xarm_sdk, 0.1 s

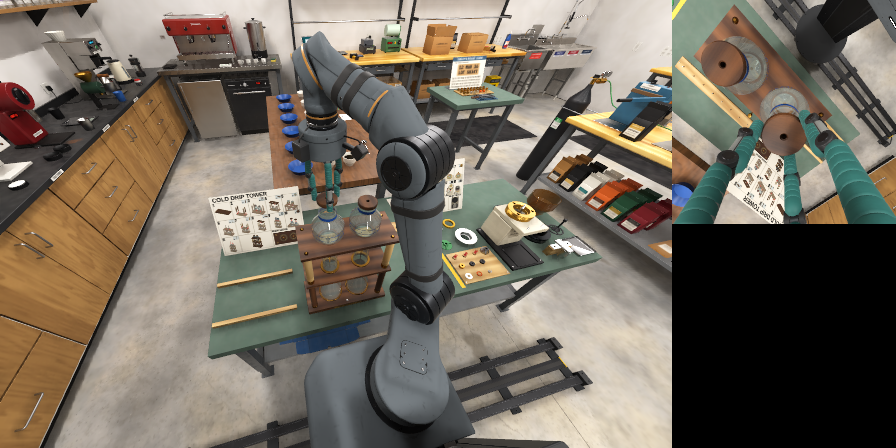R 474 69 558, 0 -2 -100, -100 1 0, 56. Base. Camera 19 152 952, 66 -16 -73, -23 -97 0
arm.set_servo_cartesian([474.2, 68.9, 557.8, 179.9, -1.1, -90.4])
arm.set_gripper_position(370)
base.move(0.0, 0.0, 0.0)

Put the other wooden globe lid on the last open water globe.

arm.set_servo_cartesian([474.5, 69.4, 554.9, 180.3, -0.5, -90.4])
arm.set_gripper_position(313)
base.move(0.0, -0.3, 0.0)
